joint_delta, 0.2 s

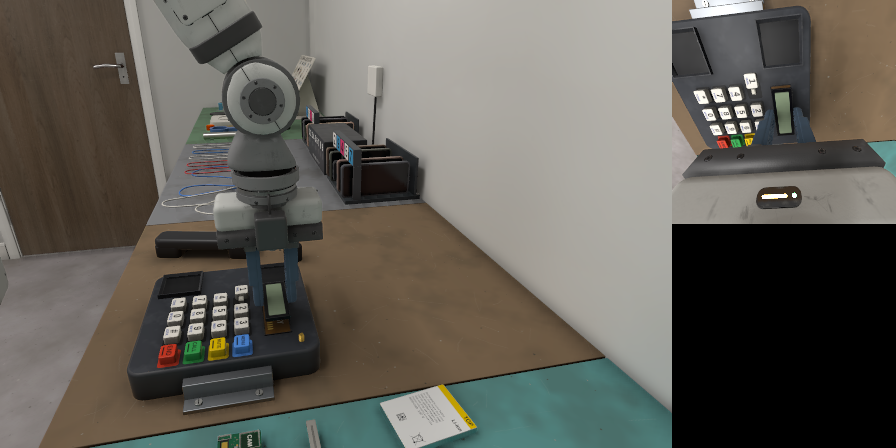R joints 12 28 123 0 29 -89, 488 -90 65, 1 0 -100, 97 -24 1, 27. Torso joints 488. Base. Camera 369 -506 339, 39 83 -40, 90 -43 0

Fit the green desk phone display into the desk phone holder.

R500500503499498501495 B500500500
